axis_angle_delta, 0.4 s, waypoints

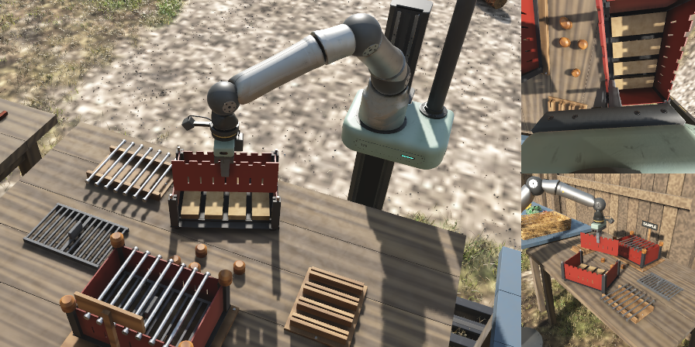R 573 -304 229, 0 0 -100, -93 -37 0, 3. Base. Camera 1513 135 1189, -69 -25 -68, -37 93 3

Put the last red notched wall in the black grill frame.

position: -0.3 -0.4 -1.1; rotation: -0.49 -0.22 -0.84 0.2; gripper: 0.0
